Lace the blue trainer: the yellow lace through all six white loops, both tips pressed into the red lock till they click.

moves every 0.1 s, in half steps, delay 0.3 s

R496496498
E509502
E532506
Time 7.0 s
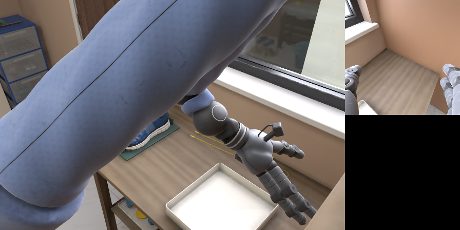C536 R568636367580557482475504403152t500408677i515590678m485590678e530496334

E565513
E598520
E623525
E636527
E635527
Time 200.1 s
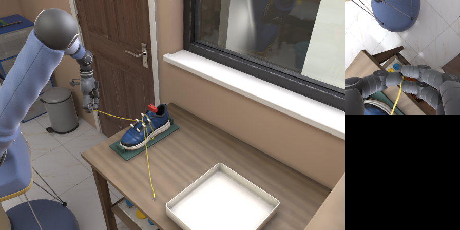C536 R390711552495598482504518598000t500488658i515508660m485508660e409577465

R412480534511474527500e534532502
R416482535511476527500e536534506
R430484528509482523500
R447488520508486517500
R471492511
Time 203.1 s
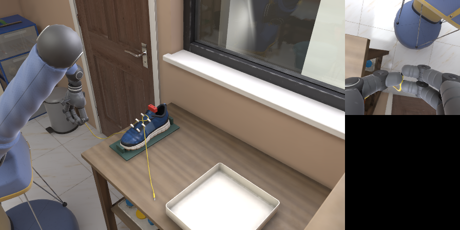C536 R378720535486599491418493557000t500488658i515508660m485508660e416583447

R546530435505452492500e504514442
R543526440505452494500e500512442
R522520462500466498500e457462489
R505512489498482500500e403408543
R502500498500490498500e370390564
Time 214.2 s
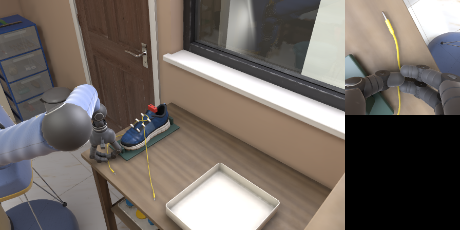C536 R417741497500600500402500482000t500492657i515506659m485505659e428614396

R498482496
R499470492
R499456490m500495497
R497440488502500498500e466486458
R493430489502500498500e461482455
R481426512506500497500e465478470
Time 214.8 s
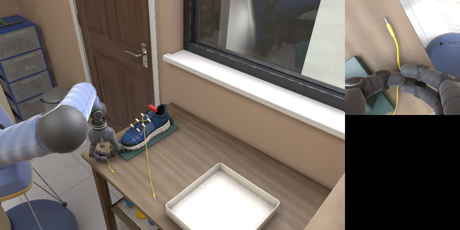C536 R418737495500600500402500482000t500492658i515506660m485505659e426613394

R471426541511498495500e473474489
R465432560513498493500e481472504
R464440566515498494500e485474510
R468448573517498494500e490476515
R471456577517498496500e497480526
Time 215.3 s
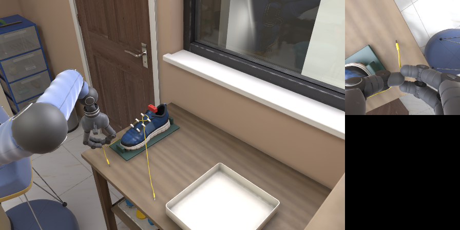C536 R414718499504600507402505482000t500492658i515506660m485505659e417606387

R476466586517498496500e504482535
R480472590517498494500e509484543
R484476593517498494500e513486548
R486480593517498494500e515488550
R486482593517500494500e516490554
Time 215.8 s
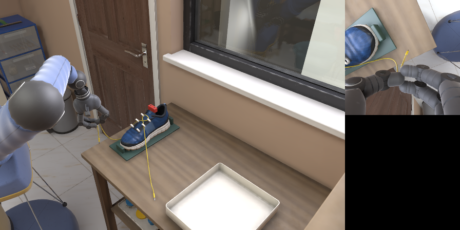C536 R406706521509597520403513481000t500492658i515506660m485505659e415597396

R488480591519500492500e514492552
R496478592521498492500e515498544
R510480588523498491500e518506536
R534480574525498489500e525524509
R558480557528496487500e532542479
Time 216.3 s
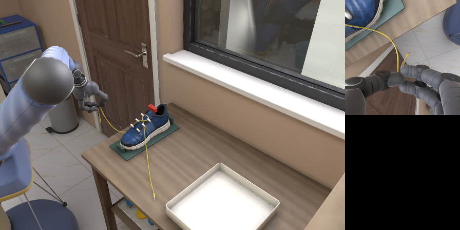C536 R403701546515593535404522483000t500492658i515506660m485505659e417591413

R576484521523498491500e530556445
R584486485517500494500e523562420
R579488459509500495500e512560407
R569486443e501552405
R564480435e491550404
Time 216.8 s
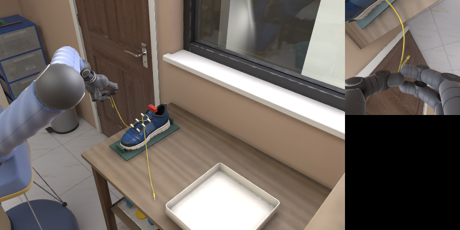C536 R417696560522582552407533487000t500492658i515506660m485505659e422596414

R562476434e486546408
R560476432500500500500e482546413
R558480432e481546417
R554486436e482544430
R547490443e483540440
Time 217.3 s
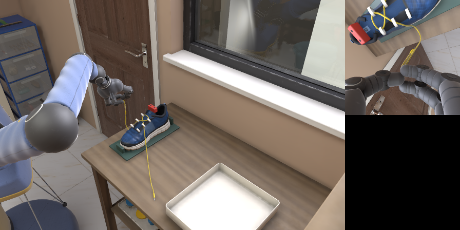C536 R436691544523580555407535487000t500492658i515506660m485505659e422609390

R538494452e485536450
R525498459e488530460
R511498471
R500498482
R495498491
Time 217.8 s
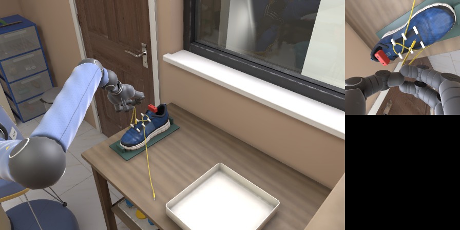C536 R450689527522580555407534487000t500492658i515506660m485505659e417620373

hold
hold
hold
hold
hold
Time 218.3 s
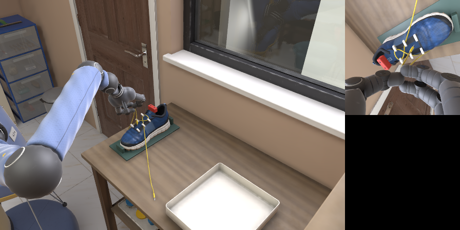C536 R451689524523580555407535487000t500492658i515506660m485505659e415623368

hold
hold
hold
hold
R500496498
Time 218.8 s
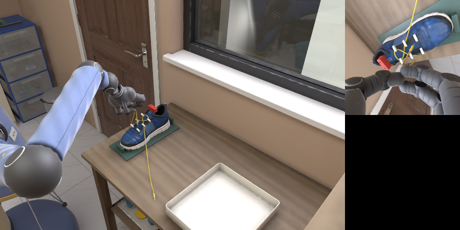C536 R451689524523581555407535487000t500492658i515506660m485505659e415623368

R500498496
R501498494
R501498492
R501498494
R501498494
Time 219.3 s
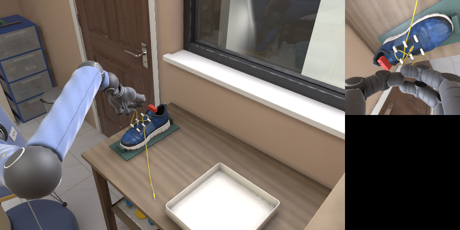C536 R451689523523581555407535487000t500492658i515506660m485505659e415623368

R498500496
R496504500
R494506499
R494506499
R496504500
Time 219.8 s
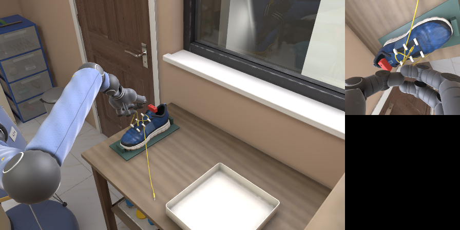C536 R452690521523581555407535487000t500492658i515506660m485505659e414625366

R496504500
R496504500
hold
R498500502
R498500502
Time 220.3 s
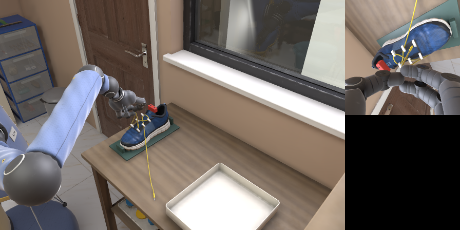C536 R451692521523581555407535487000t500492658i515506660m485505659e415626366

R498502502
hold
R498500500
R496500500
R496502502
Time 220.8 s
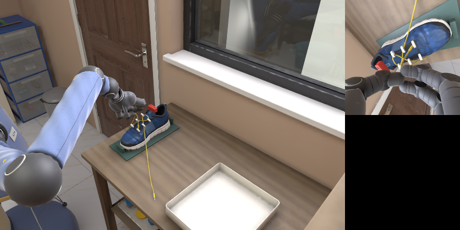C536 R451693521523581555407535487000t500492658i515506660m485505659e415626366

R498502504
R501504510
R502506518e507496509
R500510518e507496511
R498508514
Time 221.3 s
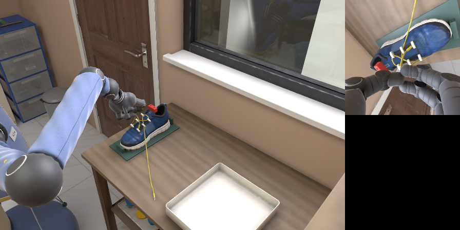C536 R451694521523581555407535487000t500492658i515506660m485505659e415627366

R494504501
R489500493
R485498488
R483498488
R483498490
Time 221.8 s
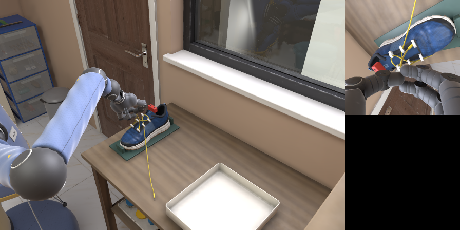C536 R451697523523581555407535487000t500492658i515506660m485505659e417625369

R485498490
hold
hold
hold
R497500510
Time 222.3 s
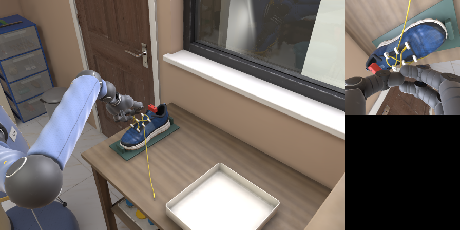C536 R448697520523580555407535487000t500492658i515506660m485505659e415627365

R496502518
R495502524
R493502523e506490515
R492504521
R490506519
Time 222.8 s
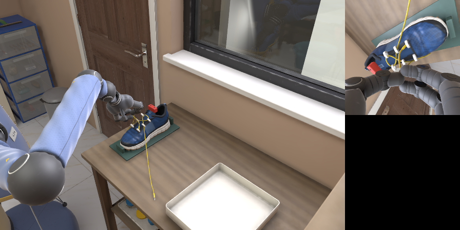C536 R448697523523581555407535487000t500492658i515506660m485505659e416627367

R488508517
R488510515
R489512513
R489514511
R493516505
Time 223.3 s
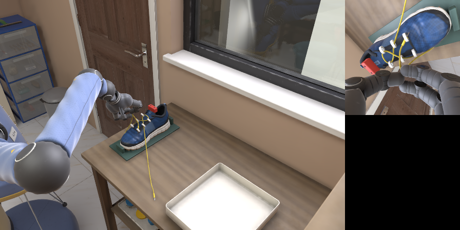C536 R446700528523581555407535487000t500492658i515506660m485505659e419624372

R500518502
R506512501
R512504499
R512500499
R510502499e499504494
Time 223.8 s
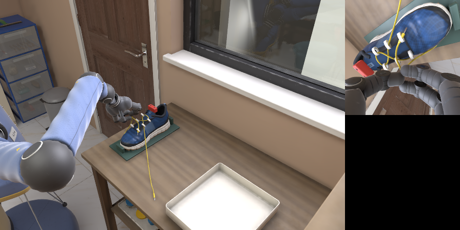C536 R445705529523581555407535487000t500492658i515506660m485505659e421625374

R511502495
R509500493
hold
hold
hold
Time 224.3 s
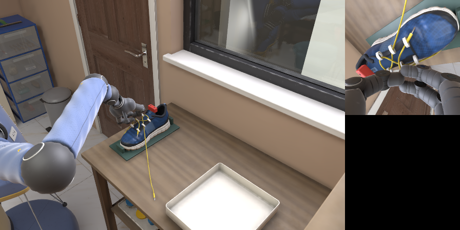C536 R449706529522581555407535487000t500492658i515506660m485505659e421625374

hold
R498498500
hold
hold
hold
